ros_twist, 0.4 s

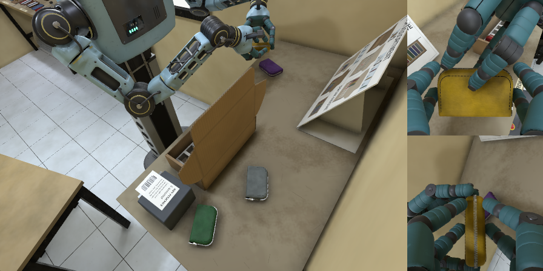R 391 250 207, 21 79 -58, 35 -61 -71, 17, tips 19 -17 131, 19 16 131, -19 20 132, -19 -20 132. L 369 266 201, 44 -74 -51, -86 -51 0, 87, tips 19 53 133, 19 -50 134, -19 -54 133, -19 55 132. Base. Camera 770 -396 659, -49 39 -78, 75 64 -16

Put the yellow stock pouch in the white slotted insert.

right_twist: {linear: {x: 0.000, y: 0.002, z: 0.000}, angular: {x: 0.00, y: 0.00, z: 0.00}}
right_gripper: {position: 0.003}
right_thumb: {thumb_x: 0.000, thumb_y: 0.011, thumb_z: -0.006}
right_index: {index_x: 0.000, index_y: -0.020, index_z: -0.008}
right_middle: {middle_x: 0.000, middle_y: -0.027, middle_z: -0.010}
right_ring: {ring_x: 0.000, ring_y: 0.028, ring_z: -0.009}
left_twist: {linear: {x: 0.000, y: 0.000, z: 0.000}, angular: {x: 0.00, y: 0.00, z: 0.00}}
left_gripper: {position: 0.087}
left_thumb: {thumb_x: 0.000, thumb_y: 0.000, thumb_z: 0.000}
left_index: {index_x: 0.000, index_y: 0.000, index_z: 0.000}
left_middle: {middle_x: 0.000, middle_y: 0.000, middle_z: 0.000}
left_ring: {ring_x: 0.000, ring_y: 0.000, ring_z: 0.000}
cmd_vel: {linear: {x: 0.000, y: 0.000}, angular: {z: 0.000}}
